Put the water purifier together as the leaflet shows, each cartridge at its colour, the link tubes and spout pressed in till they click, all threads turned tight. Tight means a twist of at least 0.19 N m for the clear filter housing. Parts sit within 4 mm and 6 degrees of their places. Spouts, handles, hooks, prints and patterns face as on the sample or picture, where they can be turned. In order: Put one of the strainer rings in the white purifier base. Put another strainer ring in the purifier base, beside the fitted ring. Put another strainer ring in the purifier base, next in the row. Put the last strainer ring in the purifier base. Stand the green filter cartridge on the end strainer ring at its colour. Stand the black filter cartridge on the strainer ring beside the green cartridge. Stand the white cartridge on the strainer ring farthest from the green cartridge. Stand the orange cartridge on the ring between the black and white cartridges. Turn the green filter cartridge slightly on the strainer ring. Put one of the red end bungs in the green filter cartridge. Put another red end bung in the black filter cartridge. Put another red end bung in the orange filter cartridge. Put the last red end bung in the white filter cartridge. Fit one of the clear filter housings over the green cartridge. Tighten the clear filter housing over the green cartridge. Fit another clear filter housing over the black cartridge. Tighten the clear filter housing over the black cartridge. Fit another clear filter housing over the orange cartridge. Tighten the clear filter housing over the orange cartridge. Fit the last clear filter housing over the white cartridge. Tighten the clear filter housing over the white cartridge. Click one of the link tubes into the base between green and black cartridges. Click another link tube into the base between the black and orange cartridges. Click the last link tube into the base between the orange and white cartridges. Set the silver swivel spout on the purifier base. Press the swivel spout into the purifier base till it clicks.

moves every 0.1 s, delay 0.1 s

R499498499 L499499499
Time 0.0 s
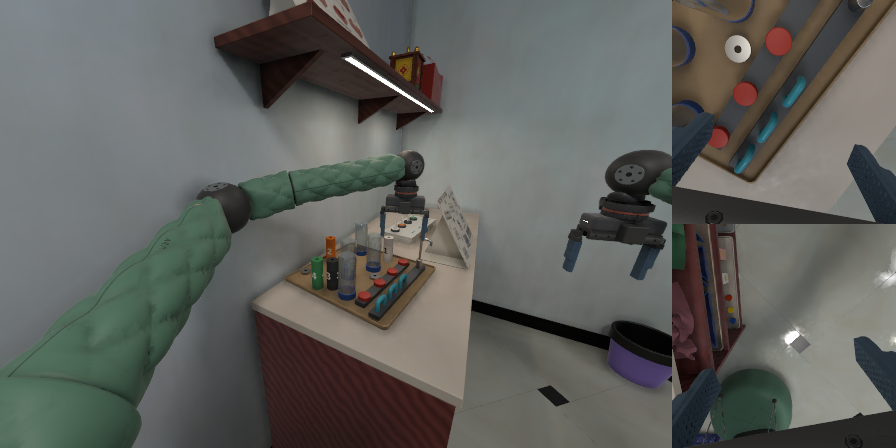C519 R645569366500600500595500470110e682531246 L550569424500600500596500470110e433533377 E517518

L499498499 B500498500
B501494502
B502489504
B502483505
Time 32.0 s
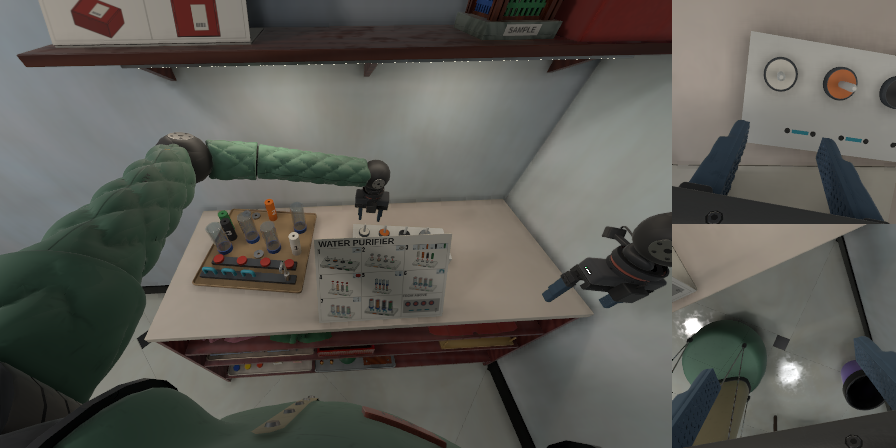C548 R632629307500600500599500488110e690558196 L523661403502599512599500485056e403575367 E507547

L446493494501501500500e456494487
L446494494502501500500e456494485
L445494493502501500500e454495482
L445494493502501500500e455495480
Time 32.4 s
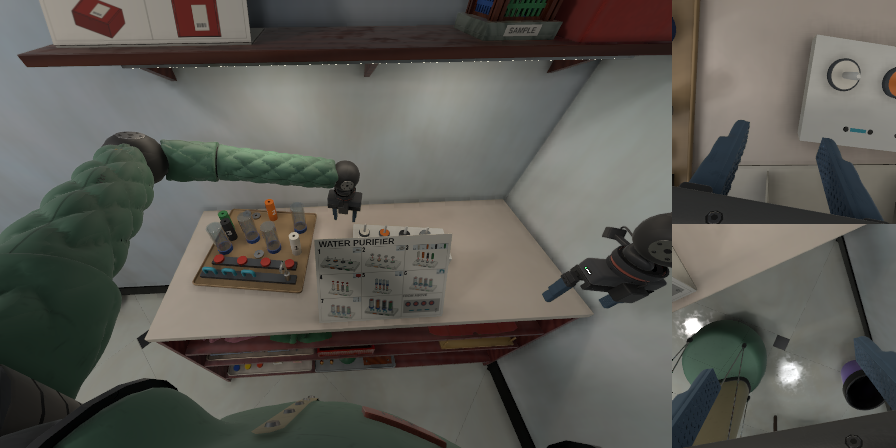C548 R633629307500600500599500488110e690558196 L500659401503599515599500483056e381571360 E507547

L446494494502502500500e458493479
L446494494e458492477
L446494493501501500500e460495475
L446494493502501500500e459495472
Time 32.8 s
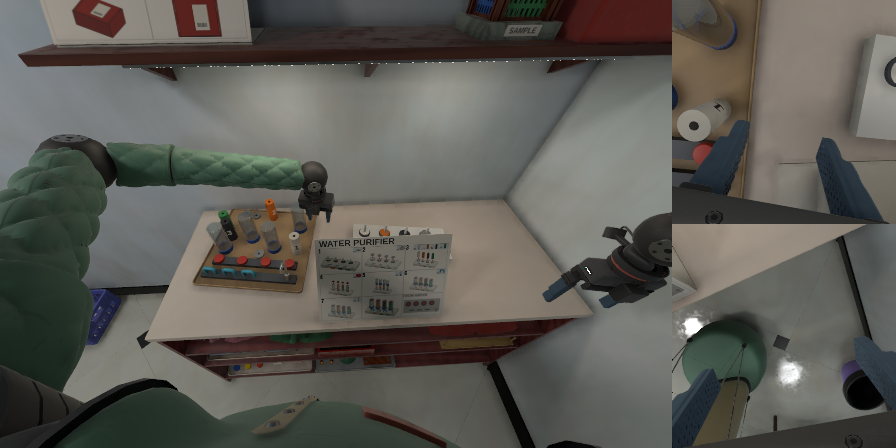C548 R633629308500600500599500488110e691558196 L478657398503598517598500481056e361568349 E507547

L445494494502501500500e460494470
L445493494502501499500e461492468
L446494494502502499500e464494467
L446494494e464493465
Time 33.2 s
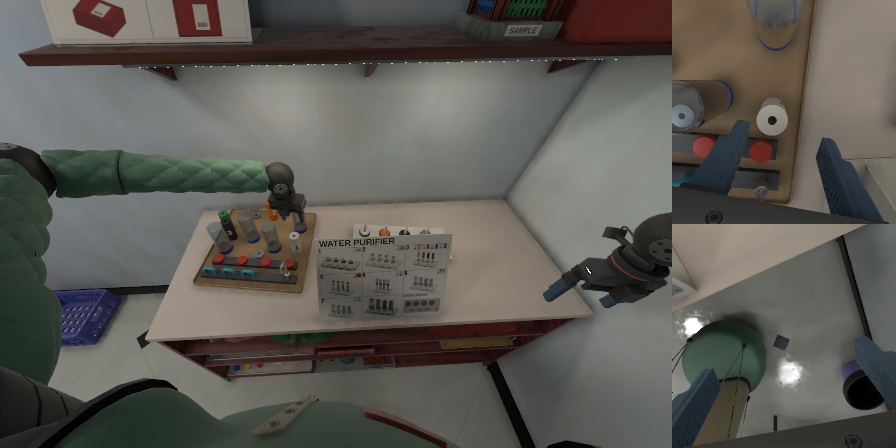C548 R633629308500600500599500488110e691558196 L454654396505598520598500479056e342564333 E507547

L446495494501501500500e468495465
L446496494502501500500e469495463
L447500493503501500500e471497462
L449506494503502500500e474497464
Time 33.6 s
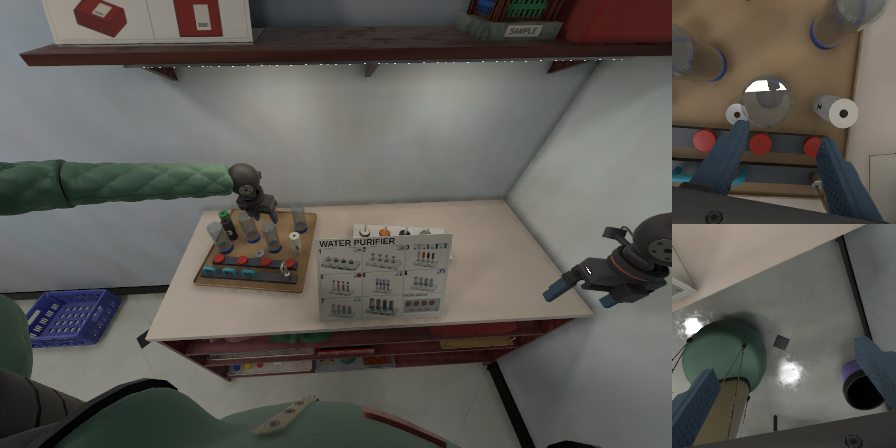C548 R634629308500600500599500488110e691558196 L432654394505597523597500477056e327562316 E507547

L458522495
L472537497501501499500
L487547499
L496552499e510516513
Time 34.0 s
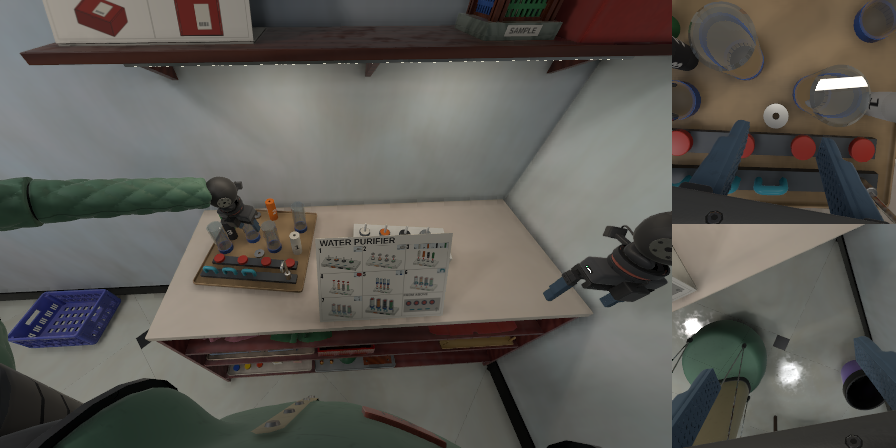C548 R634628308500600500599500488110e692558197 L419668393507597525597499475056e323565309 E507547

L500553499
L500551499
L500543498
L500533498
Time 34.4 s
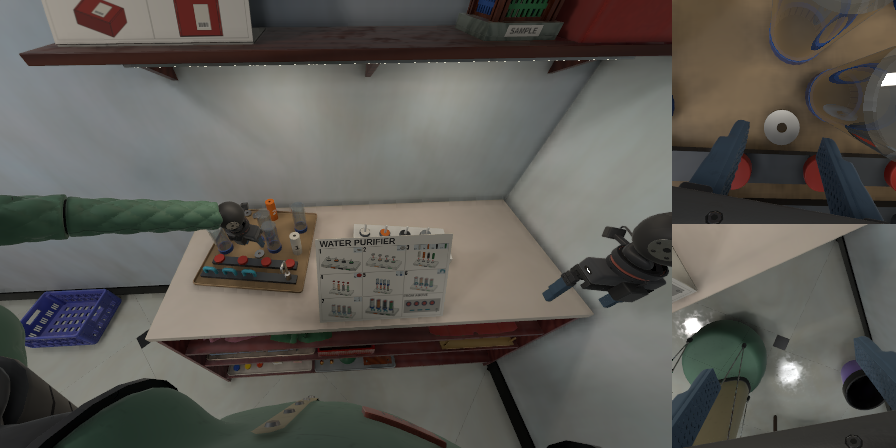C548 R634629308500600500599500488110e691558196 L419690393507597525597500476056e327573313 E507547

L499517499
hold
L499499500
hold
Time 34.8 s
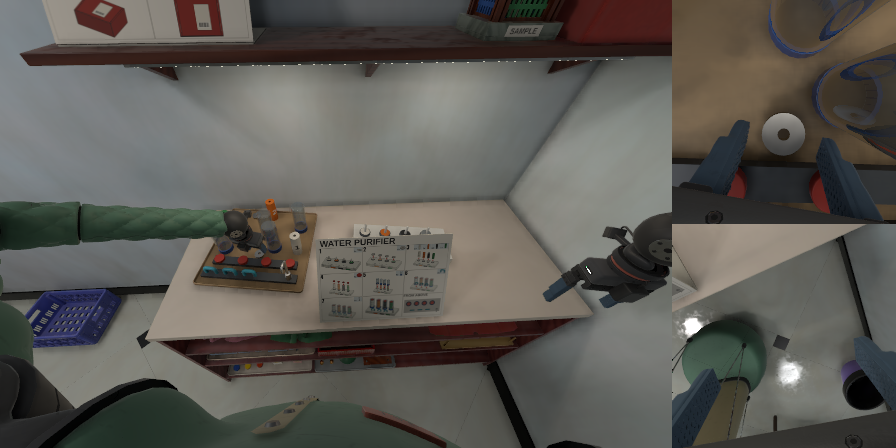C548 R634629308500600500599500488110e691558196 L419695393507597525597500476056e329576315 E507547

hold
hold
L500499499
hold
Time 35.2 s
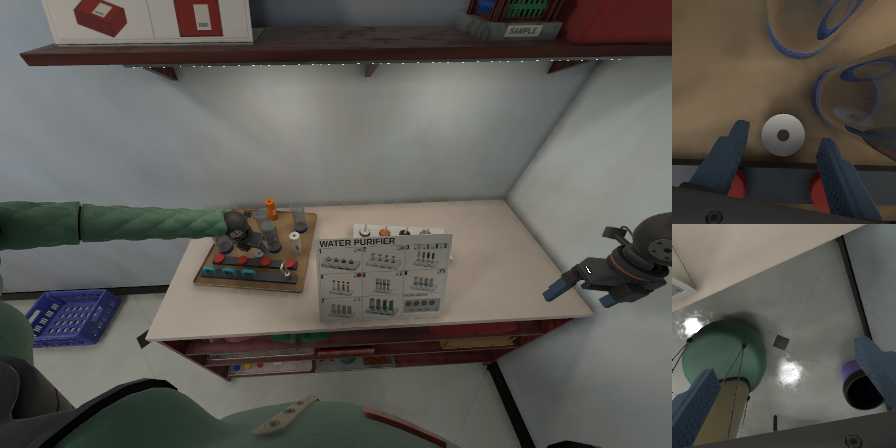C548 R634629308500600500599500488110e691558196 L419695393507597525597500476056e329576315 E507547

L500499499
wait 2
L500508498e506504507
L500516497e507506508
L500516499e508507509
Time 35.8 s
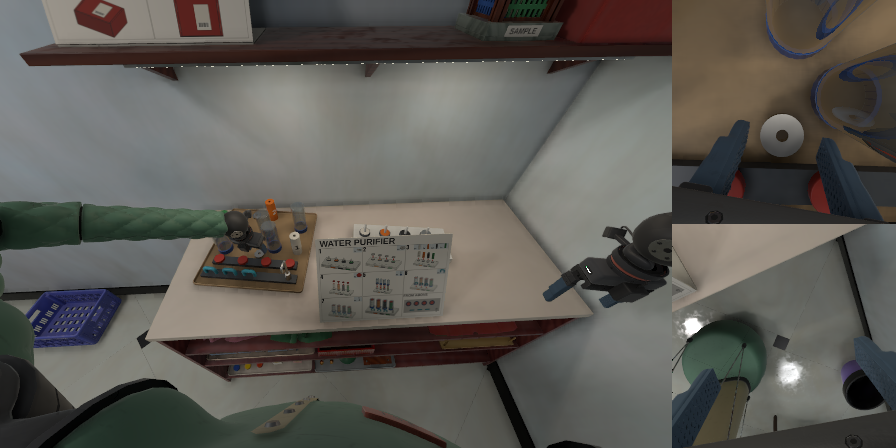C548 R634629308500600500599500488110e691558197 L419698393507597525597500476056e330577316 E507547

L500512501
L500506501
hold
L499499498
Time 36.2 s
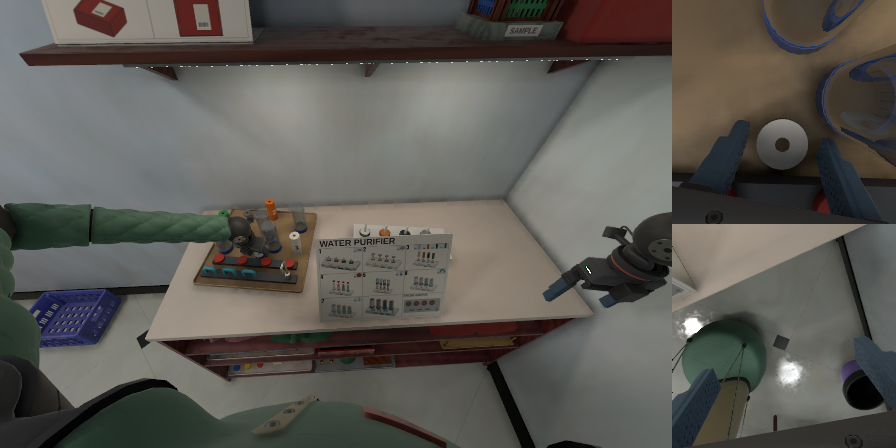C548 R634629308500600500599500488110e691558196 L420702393507597525597500476056e331578317 E507547

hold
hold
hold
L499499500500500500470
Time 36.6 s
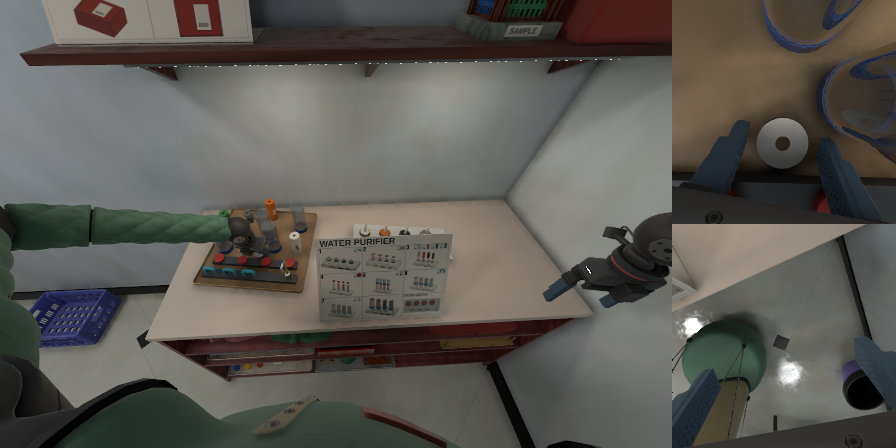C548 R634629308500600500599500488110e691558196 L419702393507597525597500476056e331578317 E507547

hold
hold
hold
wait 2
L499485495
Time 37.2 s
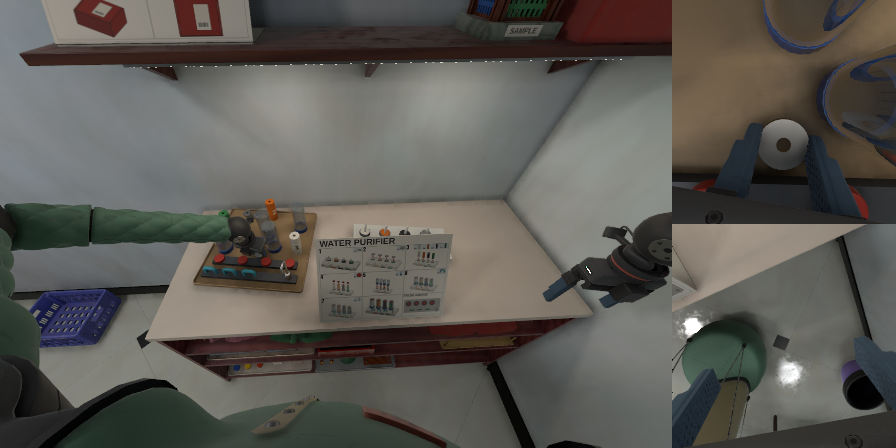C548 R634629308500600500599500488110e691558196 L419702393507597525597500476036e331578317 E507547

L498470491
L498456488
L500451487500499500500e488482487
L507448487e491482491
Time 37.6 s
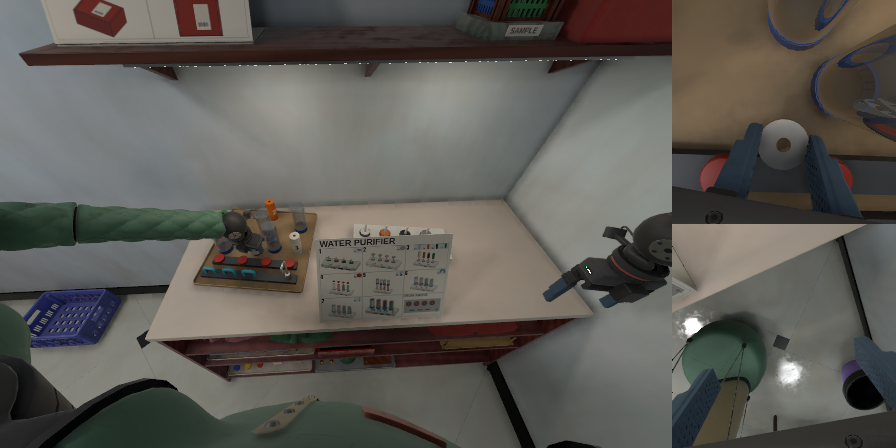C548 R634629308500600500599500488110e691558196 L419688389506597525597500476036e325572310 E507547

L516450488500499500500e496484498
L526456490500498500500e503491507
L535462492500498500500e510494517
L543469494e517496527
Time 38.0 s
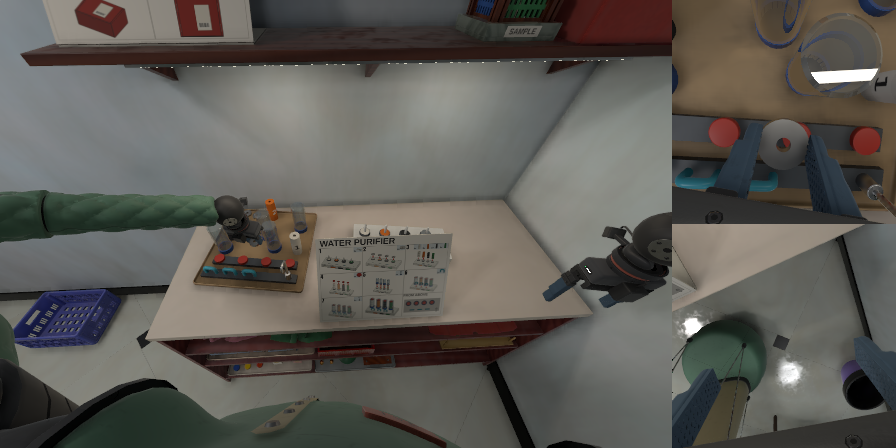C548 R634629308500600500599500488110e691558197 L428668385506596526598500478036e325567312 E507547

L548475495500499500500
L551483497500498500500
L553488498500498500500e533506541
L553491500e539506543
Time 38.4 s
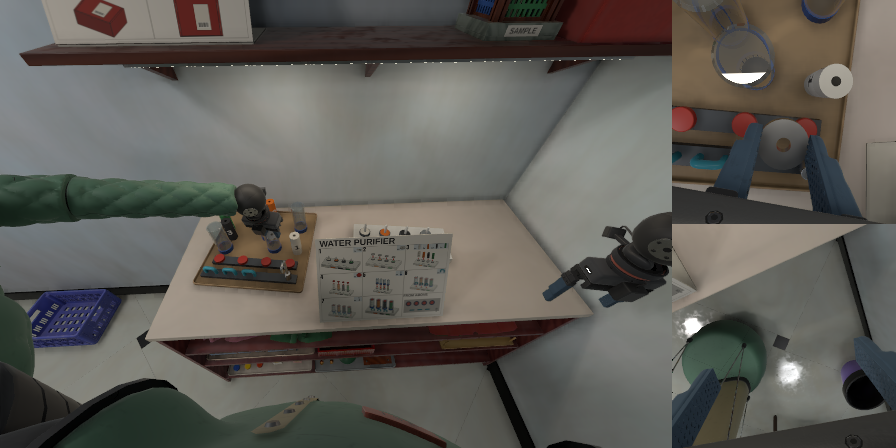C548 R634629308500600500599500488110e691558196 L448659384505597526598500481036e336567326 E507547

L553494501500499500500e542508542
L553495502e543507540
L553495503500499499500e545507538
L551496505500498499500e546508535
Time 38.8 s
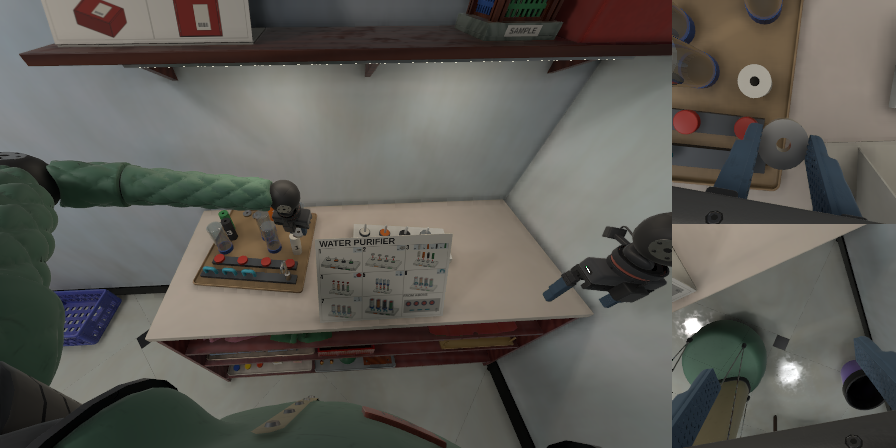C548 R633629308500600500599500488110e691558196 L472657384504597525598500482036e353570343 E507547

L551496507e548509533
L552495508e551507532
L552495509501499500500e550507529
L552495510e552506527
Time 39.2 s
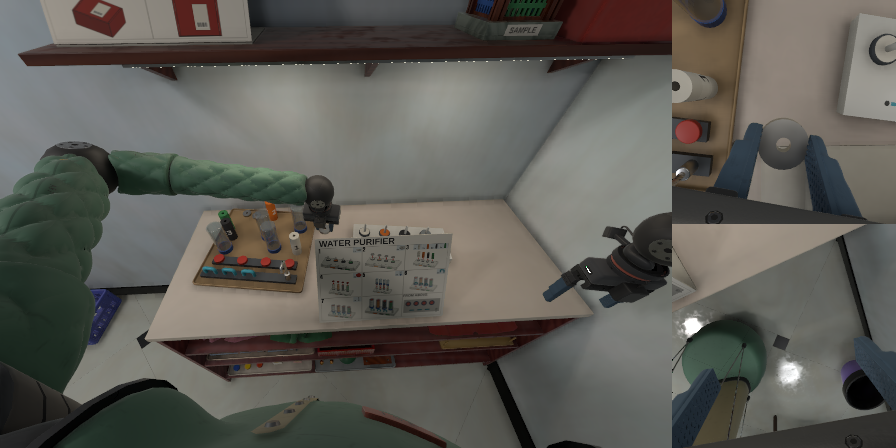C548 R633629308500600500599500488110e691558196 L494656388504597525599500484036e373573356 E507547

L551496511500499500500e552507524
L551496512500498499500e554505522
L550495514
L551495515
